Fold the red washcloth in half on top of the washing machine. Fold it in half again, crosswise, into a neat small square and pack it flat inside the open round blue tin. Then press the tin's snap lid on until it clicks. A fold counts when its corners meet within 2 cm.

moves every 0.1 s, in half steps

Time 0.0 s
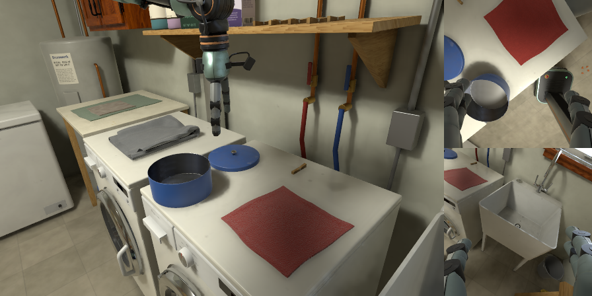C525 R537543207552553567586465462126t500425646i512574647m488574647e430525188 L494550397500600500490500401126t500575645i512426647m488426647e423470426

R497498500 L494496500t500499500i500501500m500501500
L496496498t500491500i500509500m500509500e492546499
L503498492t500488500i500512500m500512500
L510498484t500489500i500511500m500511500
L507498484t500492500i500511500m500511500
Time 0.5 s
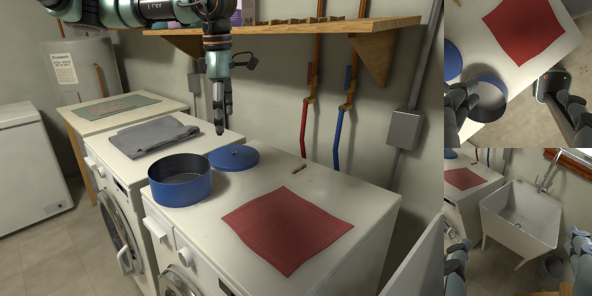C525 R537543207551554567586465462126t500425646i512574647m488574647e430525188 L496549394500600499490499401107t500563646i512438647m488438647e421487423

Lt500493500i500511500m500511500
Lt500494500i500511500m500511500
Lt500494500i500511500m500511500
Lt500494500i500511500m500511500
Lt500493500i500511500m500511500
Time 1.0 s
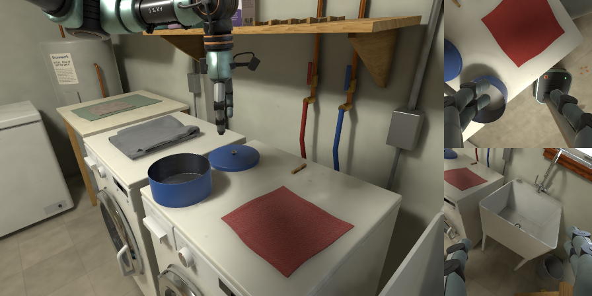C525 R537543207552553567586465462126t500425646i512574647m488574647e430525188 L496549394500600500490500401081t500553646i512455647m488455647e421491422

Lt500492500i500512500m500512500
L493496501t500491500i500512500m500512500
Lt500491500i500510500m500510500
Lt500491500i500505500m500505500
Lt500491500i500503500m500503500
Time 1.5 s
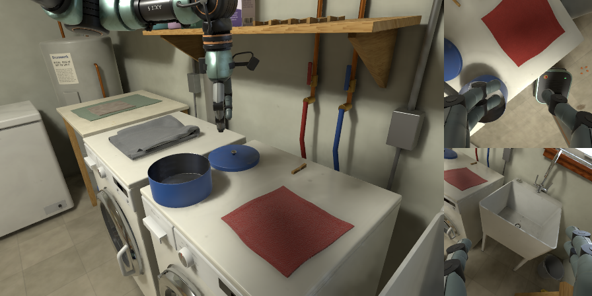C525 R537543207551553567586465462126t500425646i512574647m488574647e430525188 L496549394500600500490500401055t500541646i512468647m488468647e421489422

Lt500489500
Lt500495499i500506499m500506499
Li500501500m500501500
L496498498t500497500
L496500495499498498500
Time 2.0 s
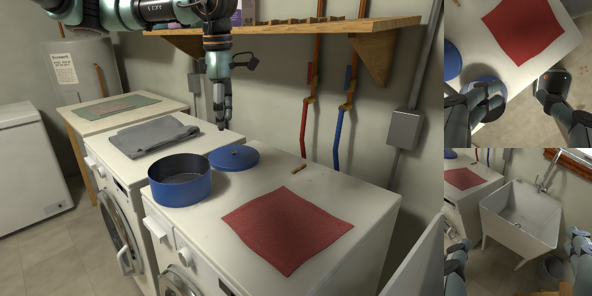C525 R537543207551553567586465462126t500425646i512574647m488574647e430525188 L496549393500600500490500401045t500533646i512471647m488471647e421489422

L499502490496494498500i500499500m500499500
L501504486490490498500t500499500
L502508480487486498500
L503510476486484496500
L507512468483480496500
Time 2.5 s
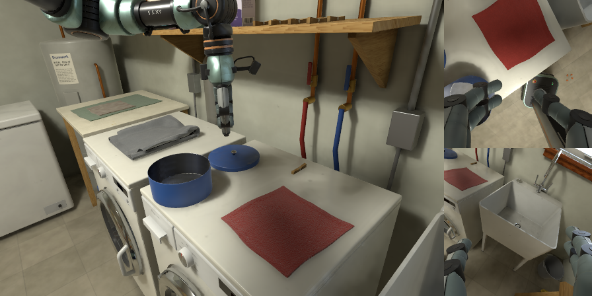C525 R537543207551553567586465462126t500425646i512574647m488574647e430525188 L498552388503599489502489401043t500531646i512470647m488470647e421491422

L509512464479476497500
L510512457476474497500
L512512453472468498500
L515512450469464498500
L518510448466460500500
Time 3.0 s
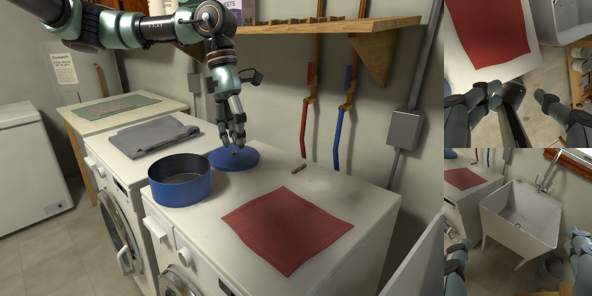C525 R537543207551553567586465462126t500425646i512574647m488574647e430525188 L502556375511594467530465411044t500531646i512470647m488470647e419498419

L520508446463458503500
L524506442459454504500
L527502443456452506500
L529498444451448510500
L531494447448444513500
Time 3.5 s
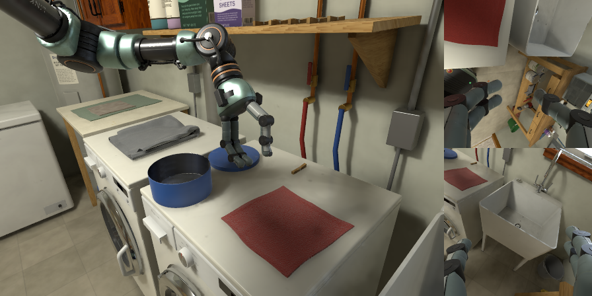C525 R537543207551553567586465462126t500425646i512574647m488574647e430525188 L511556359527575440566440455044t500531646i512470647m488470647e417508414

L535490449446442517500
L538488455442442521500
L541488462437440525500
L540488473434440527500
L543490482429438531500
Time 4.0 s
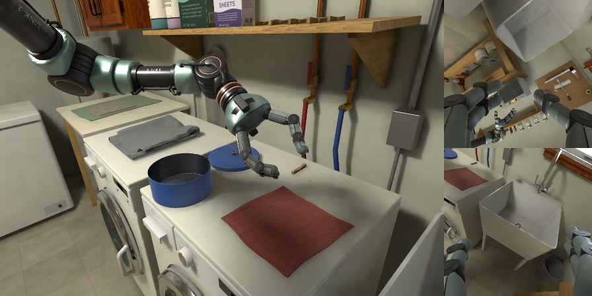C525 R537543207551553567586465462126t500425646i512574647m488574647e430525188 L522553349550547427583450525044t500531646i512470647m488470647e414519406

L542494491426438534500
L541498502422438535500
L539506512418438539500
L534514521416438540500
L530526529412438541500
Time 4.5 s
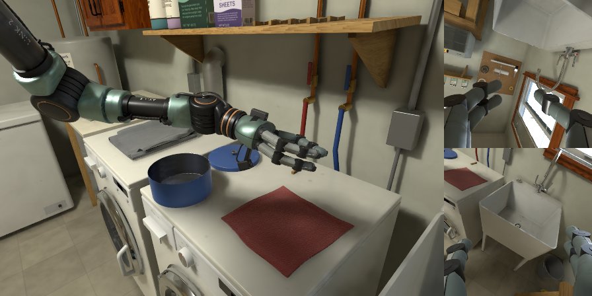C525 R537543207551553567586465462126t500425646i512574647m488574647e430525188 L535554352582517445548531582044t500531646i512470647m488470647e409530394

L521538534409438538500
L513552539408438540500
L501566541405438539500
L491582539402436539500
L480594535404434535500
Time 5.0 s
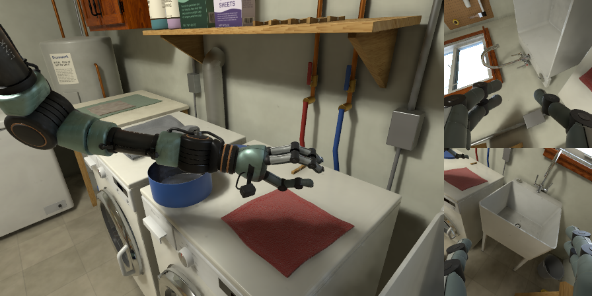C525 R537543207552553567586465462126t500425646i512574647m488574647e430525188 L537573364597519486486595529044t500531646i512470647m488470647e404538379

L465608530404428535500
L456618522412424536500
L463594516450438534500
L486552515498466531500
L503518516528490529500
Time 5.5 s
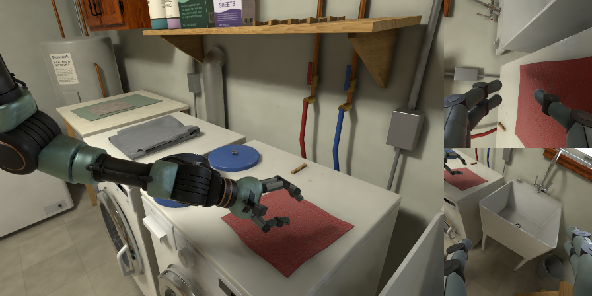C525 R537543207552553567586465462126t500425646i512574647m488574647e430525188 L530596370585547523459587472044t500531646i512470647m488470647e404543363

L507506515537502528500
L508502512535506528500
L506502508533510530500
L503502503530512529500
L502502499527514532500
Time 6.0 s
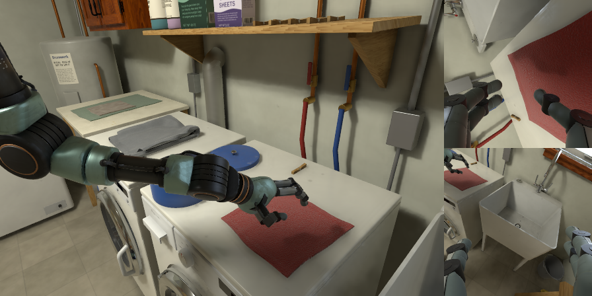C525 R537543207552553567586465462126t500425646i512574647m488574647e430525188 L531598372572561533435576503044t500531646i512470647m488470647e411544359

L499502496526516533500
L499502493523518533500
L497502490520520533500
L495500488518522530500
L495498485515522530500
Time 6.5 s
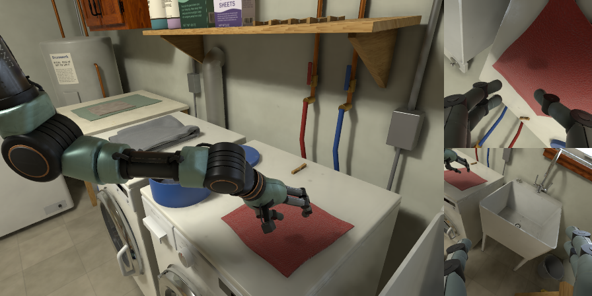C525 R537543207551553567586465462126t500425646i512574647m488574647e430525188 L531599369558574534419550530044t500531646i512470647m488470647e417544356

L494500484513522531500
L493500482512524529500
L493498482509526526500
L494496481508526525500
L494496481507524523500
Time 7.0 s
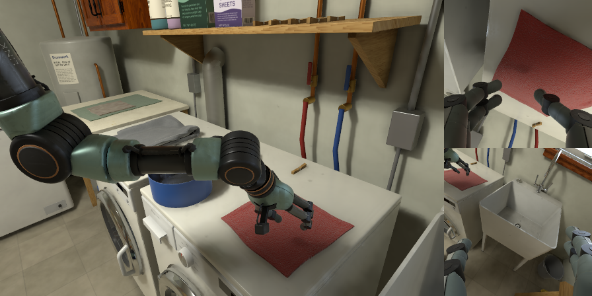C525 R537543207551553567586465462126t500425646i512574647m488574647e430525188 L529600364545584530419525553044t500531646i512470647m488470647e423543354

L493496482505524522500
L493494482504524520500
L493494482503522519500
L493494482501520517500
L494494484502520514500
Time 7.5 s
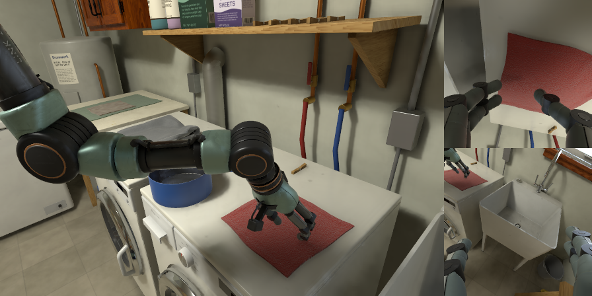C525 R537543207551553567586465462126t500425646i512574647m488574647e430525188 L527599359535591524429509570044t500531646i512470647m488470647e427543352

L494494487500518513500
L494494490501514510500
L494494490501514510500
L495496491499512508500
L496496493500508506500
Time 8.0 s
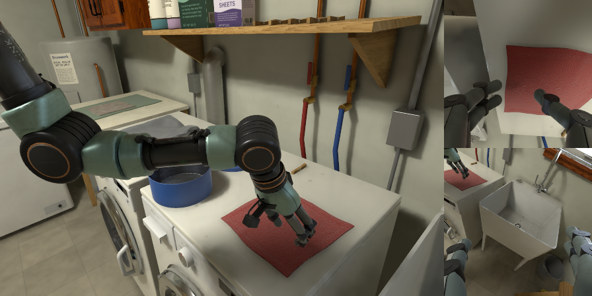C525 R537543207551553567586465462126t500425646i512574647m488574647e430525188 L526598355530593520439503579044t500531646i512470647m488470647e429542351

L496496495501506504500
L497496497500506503500
L497498500
hold
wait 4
L500498503
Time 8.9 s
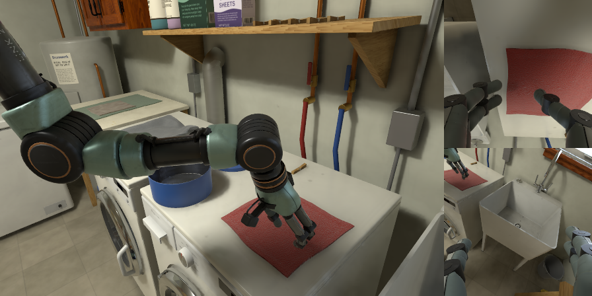C525 R537543207551553567586465462126t500425646i512574647m488574647e430525188 L526598354528594519441501581044t500531646i512470647m488470647e430542351

hold
hold
hold
L499520498
L499544498
